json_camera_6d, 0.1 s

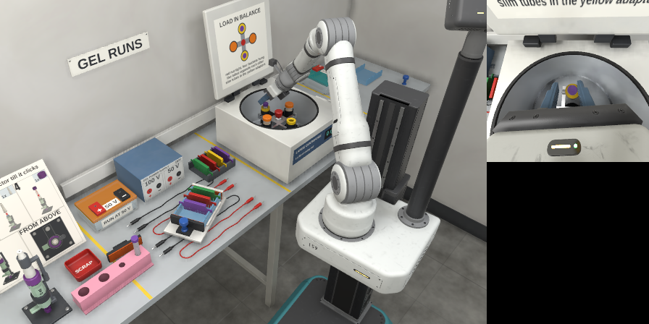R 86 -252 1763, -50 35 79, 61 -50 61, 36. Base. Camera 1117, 0 -78 -63
{"arm": {"position": [0.086, -0.252, 1.763], "rotation": [-0.612, -0.790, -0.039, 0.610, -0.503, 0.612], "gripper": 0.036}, "base": [0.000, 0.000, 0.000]}

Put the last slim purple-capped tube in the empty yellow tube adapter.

{"arm": {"position": [0.064, -0.243, 1.726], "rotation": [-0.624, -0.779, -0.051, 0.589, -0.513, 0.624], "gripper": 0.039}, "base": [0.000, 0.000, 0.000]}
